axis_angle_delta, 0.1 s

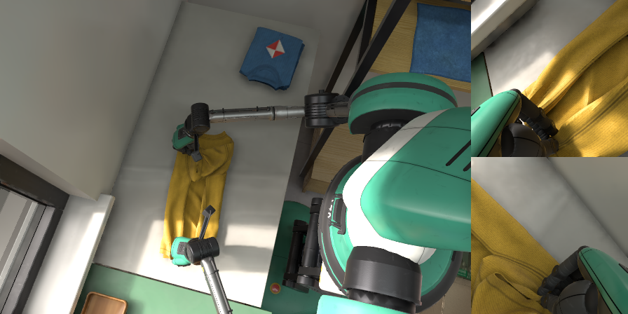R 478 -191 35, -31 -7 -95, 92 22 -32, 0, tips 13 44 123, 22 51 125, 2 54 126, -13 53 123, -29 54 110. L 391 108 28, -29 -1 -96, -96 -4 29, 0, tips 12 -42 124, 20 -54 126, 4 -56 125, -13 -53 122, -29 -54 110. Base. Camera 247 195 1199, 8 -32 -94, -97 -24 0

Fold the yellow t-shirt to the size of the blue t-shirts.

right position: 0.1 0.0 0.0; rotation: 0.24 -0.97 0.00 1.5; gripper: 2.6; thumb: 0.2 -1.9 0.1; index: -0.1 1.7 0.0; middle: 0.1 1.5 0.0; ring: 0.0 1.2 -0.1; little: 0.1 1.4 0.0
left position: 0.0 0.0 0.0; rotation: -0.08 -1.00 0.00 1.6; gripper: 2.7; thumb: 0.3 1.7 0.0; index: 0.1 -1.6 0.0; middle: 0.0 -1.2 0.0; ring: 0.0 -1.2 0.0; little: 0.1 -1.3 -0.1
base: 0.0 0.0 0.0
